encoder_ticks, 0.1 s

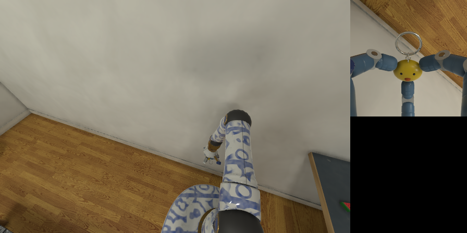R joints 12 79 5 87 -11 13 -87, 516 -60 610, 4 3 -100, 7 100 3, 31, tips 0 -24 132, 20 12 132, -20 10 133. Torso joints 579. Base. Head 2 48. Camera 19 154 1602, 67 2 -74, 4 -100 0
2188,2952,2100,3033,1926,2191,1061,31,0,-24,132,20,12,132,-20,10,133,579,0,0,2048,2071,2595

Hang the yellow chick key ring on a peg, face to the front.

2234,2886,2059,3049,2017,2310,1185,16,0,-23,132,18,10,131,-18,9,131,579,0,0,2048,2071,2595
